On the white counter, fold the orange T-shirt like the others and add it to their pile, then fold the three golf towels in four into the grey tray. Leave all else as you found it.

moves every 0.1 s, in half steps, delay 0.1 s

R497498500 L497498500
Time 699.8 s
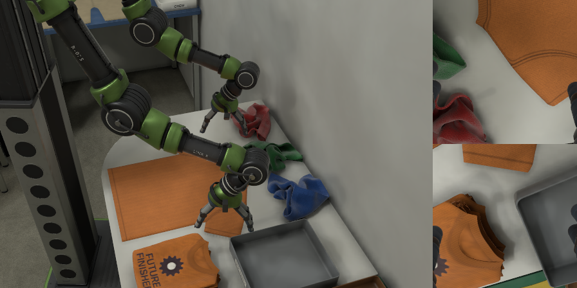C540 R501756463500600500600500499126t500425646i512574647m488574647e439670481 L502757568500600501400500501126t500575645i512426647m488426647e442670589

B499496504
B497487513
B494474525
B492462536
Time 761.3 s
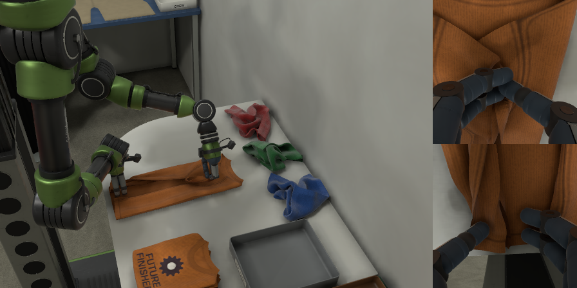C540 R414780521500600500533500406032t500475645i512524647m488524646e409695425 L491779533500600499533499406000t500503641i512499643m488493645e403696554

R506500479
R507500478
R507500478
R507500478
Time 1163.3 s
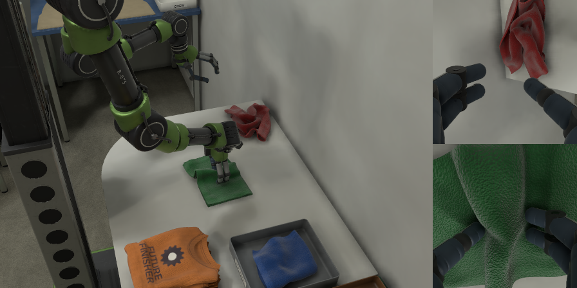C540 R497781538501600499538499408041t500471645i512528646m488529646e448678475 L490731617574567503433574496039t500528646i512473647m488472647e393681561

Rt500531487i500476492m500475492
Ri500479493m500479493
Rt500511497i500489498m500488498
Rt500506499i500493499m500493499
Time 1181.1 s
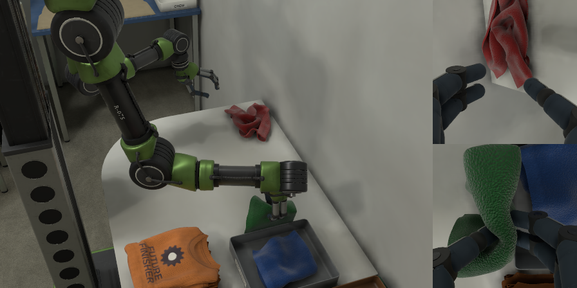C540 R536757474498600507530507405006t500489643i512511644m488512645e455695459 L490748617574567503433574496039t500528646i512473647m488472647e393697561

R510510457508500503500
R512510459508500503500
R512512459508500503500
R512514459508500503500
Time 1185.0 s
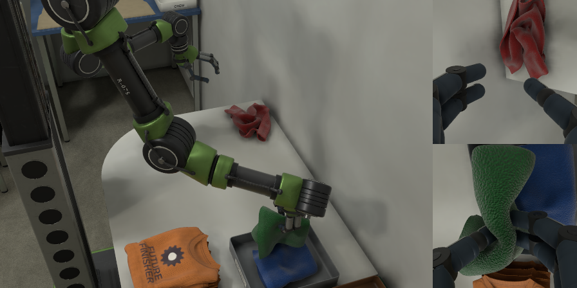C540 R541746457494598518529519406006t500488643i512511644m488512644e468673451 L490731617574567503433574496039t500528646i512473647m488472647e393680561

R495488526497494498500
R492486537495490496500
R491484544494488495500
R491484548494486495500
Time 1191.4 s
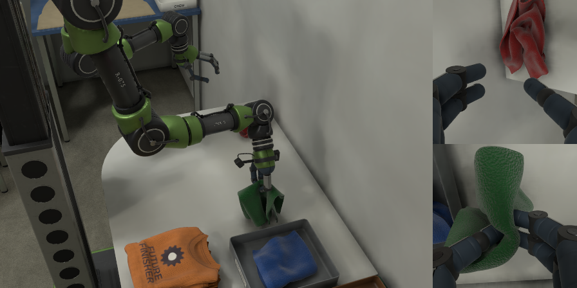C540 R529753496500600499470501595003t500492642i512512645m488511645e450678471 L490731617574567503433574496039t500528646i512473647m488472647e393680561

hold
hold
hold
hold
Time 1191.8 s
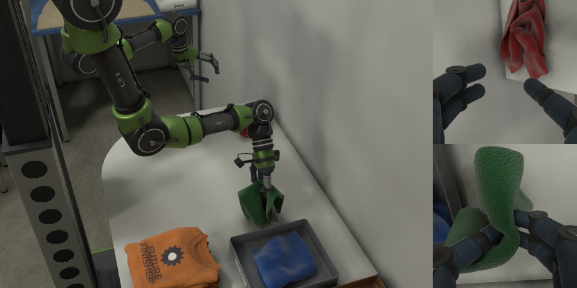C540 R529753496500600500470500595003t500492642i512512645m488511645e450678471 L490731617574567503433574496039t500528646i512473647m488472647e393680561

R498498499498498499500
R498498499496498495500
R497498500492498491500
R496496499487500487500
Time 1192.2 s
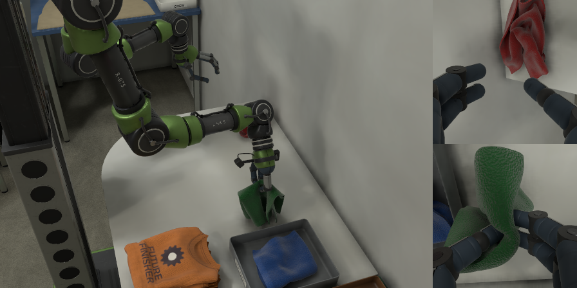C540 R529753496500600499470501595003t500492642i512512645m488511645e450678471 L490731617574567503433574496039t500528646i512473647m488472647e393680561

R497494500482500484500
R496492502481500483500
R496492502481498483500
R496494502481498483500
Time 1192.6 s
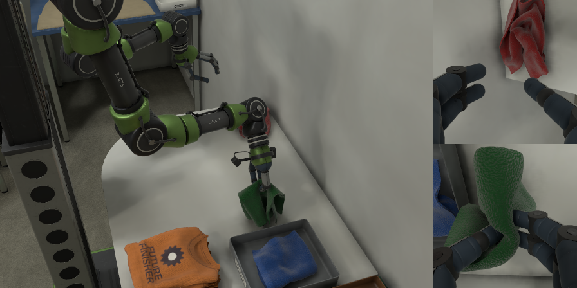C540 R529753496509599490470512595003t500491642i512512645m488511645e448679471 L490731617574567503433574496039t500528646i512473647m488472647e393680561

R497494500481500483500
R497494500482500481500
R497494500482500481500
R497494500482500484500t500523486
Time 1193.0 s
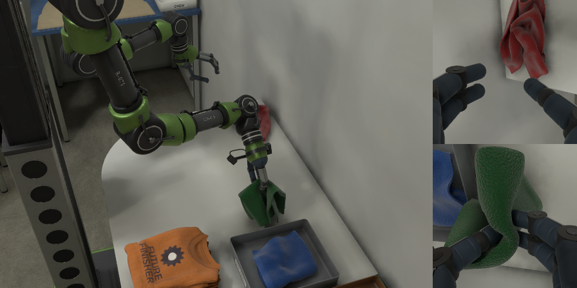C540 R528752496518596479472525593003t500491642i512511645m488511645e448679473 L490731617574567503433574496039t500528646i512473647m488472647e393680561

R497496500485500486500
R497496500489500489500
hold
hold
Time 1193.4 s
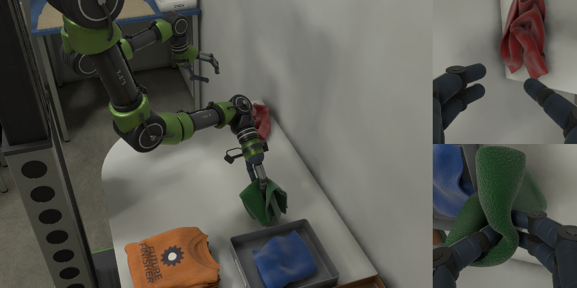C540 R529751496526592471475535590003t500491642i512511645m488511645e447678474 L490731617574567503433574496039t500528646i512473647m488472647e393680561

R498498499
hold
hold
hold
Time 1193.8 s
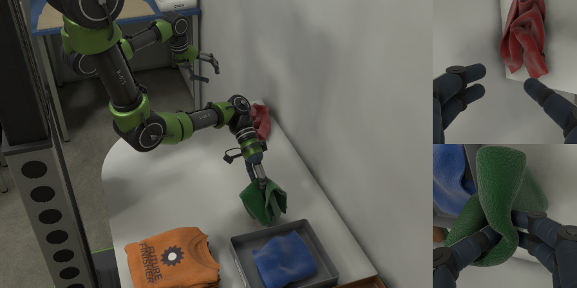C540 R528751496528591470475537589003t500491642i512511645m488511645e447678474 L490731617574567503433574496039t500528646i512473647m488472647e393680561

hold
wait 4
R496498502
R494498505502500501500
R489498514503500502500
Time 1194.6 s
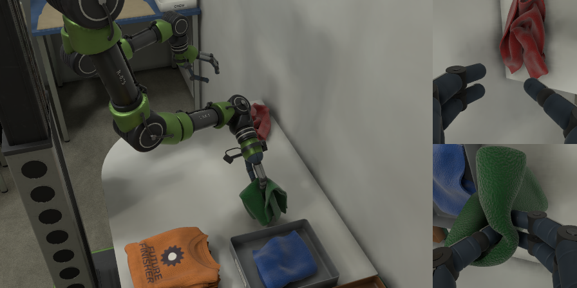C540 R528751496528591470475537589003t500491642i512511645m488511645e447678474 L490731617574567503433574496039t500528646i512473647m488472647e393680561

R483498522505498504500
R478498531506498505500
R472498539510498507500
R467498546512500507500
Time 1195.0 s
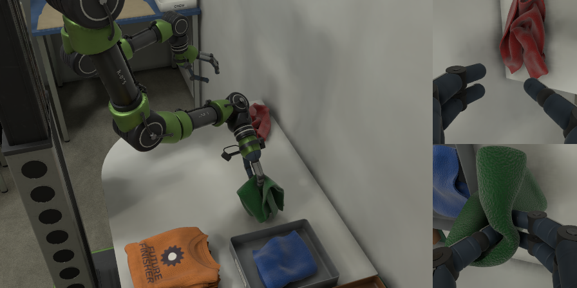C540 R526751499526592472474535590003t500491642i512511645m488511645e447678475 L490731617574567503433574496039t500528646i512473647m488472647e393680561

R464496550514500508500
R461496554515500509500
R459496557517498511500
R459498557517498511500
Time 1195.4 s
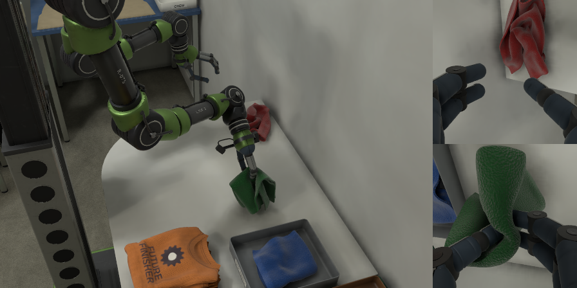C540 R521751508522595479473527592003t500491642i512511645m488511645e446678476 L490731617574567503433574496039t500528646i512473647m488472647e393680561

R460498558517498511500
R461498554519498512500
R464498550519500512500
R465498546519500512500
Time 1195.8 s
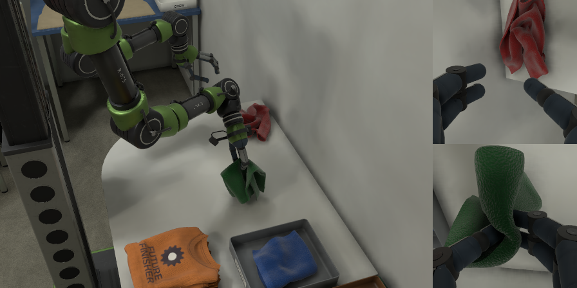C540 R514750518517598489471516594003t500491642i512511645m488511645e446678477 L490731617574567503433574496039t500528646i512473647m488472647e393680561

R467498543519500512500t500523487
R471498538519498512500
R473498535519498512500
R476498532519498512500i500479490
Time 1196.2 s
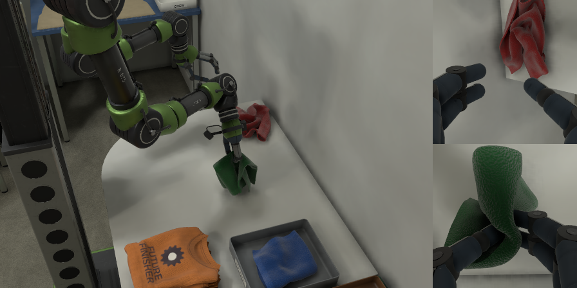C540 R509750526510599499470504595003t500492642i512512645m488511645e445678477 L490731617574567503433574496039t500528646i512473647m488472647e393680561

R476500527516498512500
R479504524513498510500
R481508521508500509500
R483512519507500508500m500479489
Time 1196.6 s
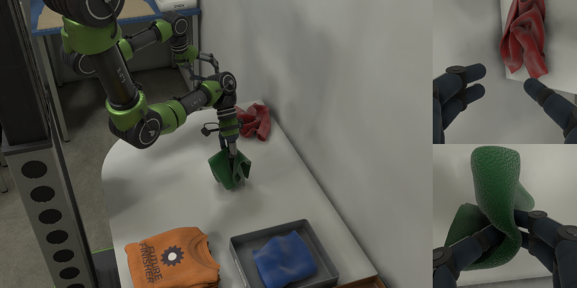C540 R505751531504600508469493595002t500492642i512512645m488512645e445678477 L490731617574567503433574496039t500528646i512473647m488472647e393680561

R484516518505500509500
R486520515505500509500
R489520511504500508500
R491520505
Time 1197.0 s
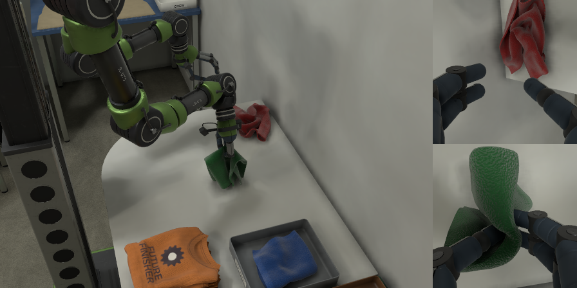C540 R503753534500599511470489595002t500492641i512512646m488512645e446678478 L490731617574567503433574496039t500528646i512473647m488472647e393680561

R494520501500498503500
R495520496499498502500
R496520495497500500500
R496518492496500499500
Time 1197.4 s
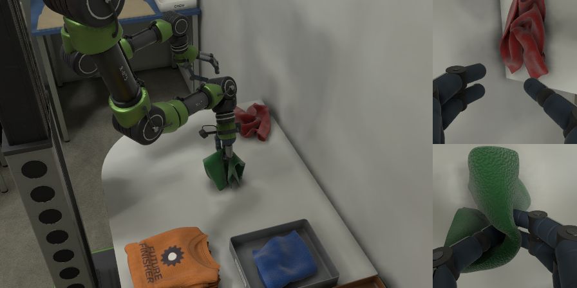C540 R502757535496599512470487594002t500492641i512512646m488512645e447678479 L490731617574567503433574496039t500528646i512473647m488472647e393680561

R497518490
R500518487496500499500
R503518487497500498500
R504516485497500498500
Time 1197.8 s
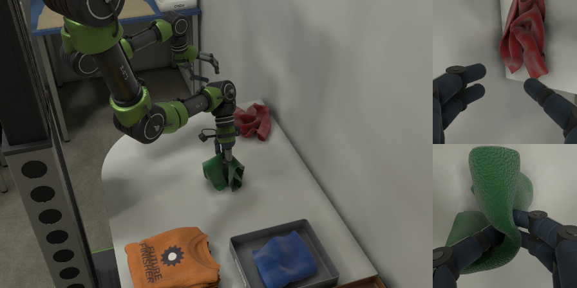C540 R501760534497599510470490595002t500492642i512512646m488512645e447677480 L490731617574567503433574496039t500528646i512473647m488472647e393680561

R504514485497500498500
R501510486
R503508487497500500500
R500506490
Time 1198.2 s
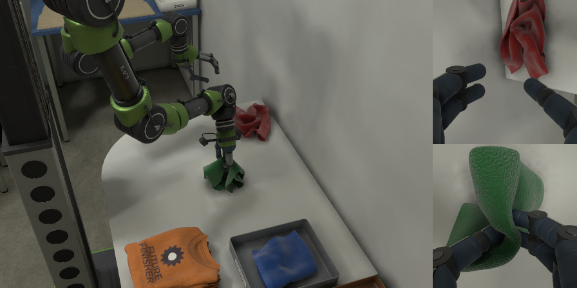C540 R502763532498600508470492595002t500492642i512512646m488512645e447677480 L490731617574567503433574496039t500528646i512473647m488472647e393680561

R500504493498500499500
hold
hold
hold
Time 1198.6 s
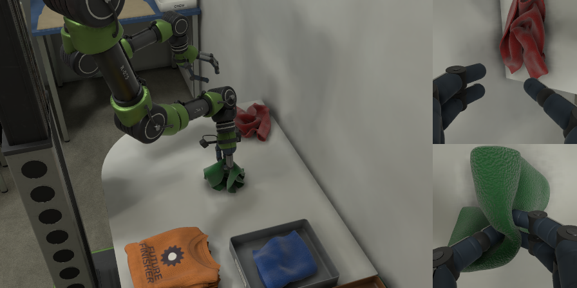C540 R502764531498600507470493595002t500492642i512512646m488512645e448677480 L490731617574567503433574496039t500528646i512473647m488472647e393680561

hold
R501498498 L499500494498500499500
R504494498500502500500 L500504490497500498500
R508490499500506497500 L502510481494502498500
R511484499500510497500 L504514472490502497500
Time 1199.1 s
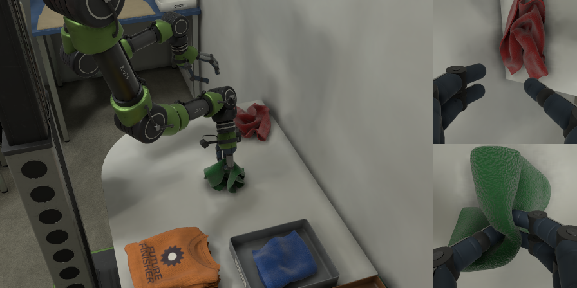C540 R503764531498600507470493595002t500492642i512512646m488512645e448677480 L490731616574567502433574496039t500528646i512473647m488472647e393680561

R516480499501516496500 L505520464485502496500
R519476502501518496500 L505524458482502497500
R522472501499522494500 L507526452478504496500
R524472501499522494500 L506526449476504495500
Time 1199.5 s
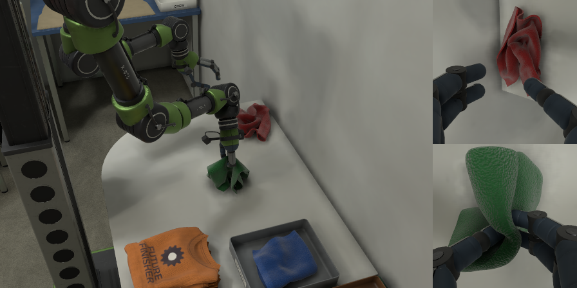C540 R506760531501600507479494597003t500492642i512512645m488512645e449677481 L491735610576565496435575490039t500528646i512473647m488472647e392680561

R523472500499524494500 L506526446475504496500
R524472501499524494500 L506526446475504496500m500501500
R523474503499524494500 L506524446475504496500
R523474503499524494500 L505522448476502495500
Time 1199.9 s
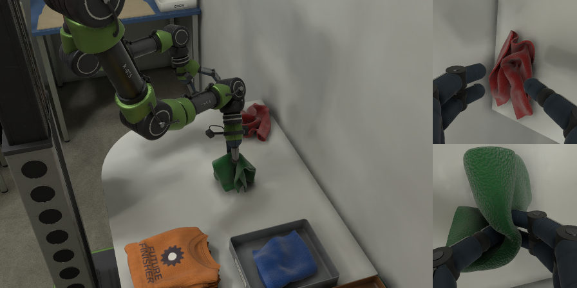C540 R510756531505600506492495600002t500492642i512511645m488512645e451676482 L492740602577562485436574481039t500528646i512473647m488473647e392680561

R522478501499524494500 L503520447476500495500
R522478501500526493500 L500520447475500496500t500499500i500501500
R520480503500528493500 L501518450475500496500
R519482502502530494500 L501518450475500496500
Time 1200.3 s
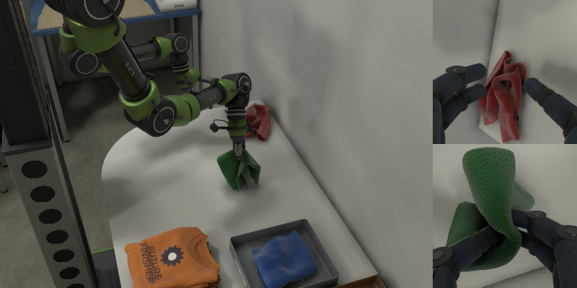C540 R514752532509599504506495600002t500492642i512511645m488512645e453675484 L493743593578558477438573471038t500528646i512473647m488473647e392680561

R519484502506534495500 L501516450475500496500
R520486503509540495500 L499516452475500496500m500501500
R520488503512544494500 L498514453477500497500
R522488501514546495500 L498512453477498497500
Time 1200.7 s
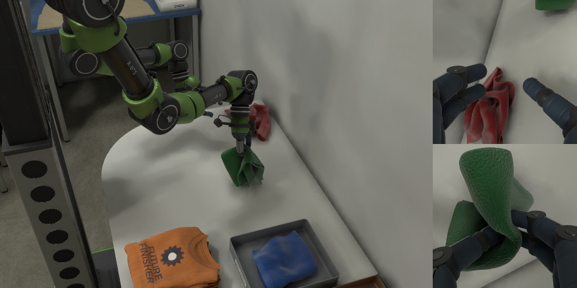C540 R518750533514599506525491596002t500492642i512511645m488512645e456674485 L493746585579552469439569461037t500528646i512474647m488473647e392680561

R522490501514546495500 L497510455477498497500
R522490501514548495500 L497510455477498497500i500501500
R520490503514548495500 L496510456475498496500
R520492503514548495500 L495510458475498496500
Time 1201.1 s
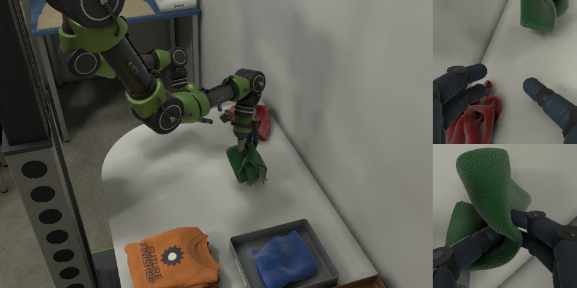C540 R521749533518598508546484587002t500492642i512511645m488512645e458674485 L493748578580548464440564452037t500528646i512474647m488474647e391680561

R520492503514546495500 L495508461476496499500
R518492503514546495500m500478489 L495508461476496499500t500499500m500501500
R516490502514546495500 L495506464476494499500
R514490501514546495500 L495506464477494497500
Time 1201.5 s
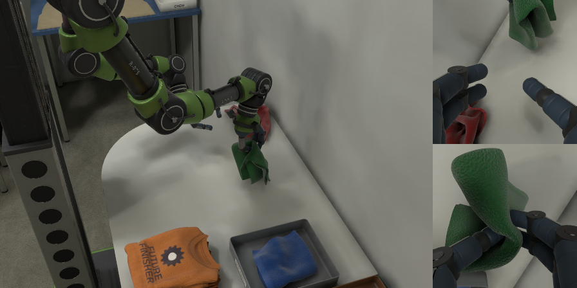C540 R525748534523597510567477571002t500493642i512511645m488512646e460673485 L492749572581542459442558443036t500527646i512474647m488474647e391680561

R512490501515546497500 L494506465478494499500
R509490502515548497500 L493506467478494499500t500499500i500501500
R507488500514548495500 L493506467477494500500
R503488500514546495500 L493504470476494499500
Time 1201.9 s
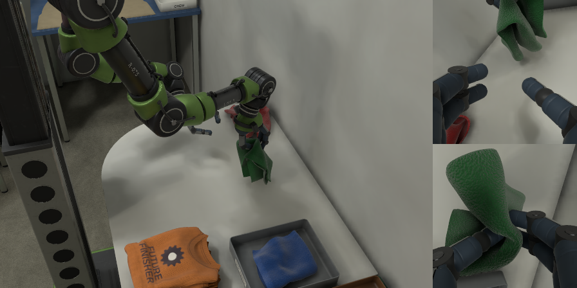C540 R527746535528595511582470548002t500493642i512510645m488512646e460674483 L492750566583536457444550433035t500527646i512475647m488475647e391680561

R500488500513544500500 L492504471477494500500
R498486499514544505500 L492504474477492500500m500501500
R500484500514542508500 L492504474477492500500
R498482499514542511500 L491506475477490500500
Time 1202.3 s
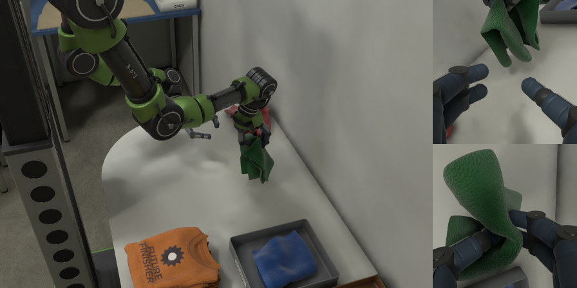C540 R528744535531594510592467520001t500493642i512510645m488512646e458675481 L490751560585529456448539424034t500526646i512475647m488475646e391680561

R498482499514542511500i500480490 L491504475479490501500
R498482499514542511500 L490504477479490501500t500499500i500501500
R497480498514542511500 L490504480479492501500
R496480499514542511500 L489506481479492501500
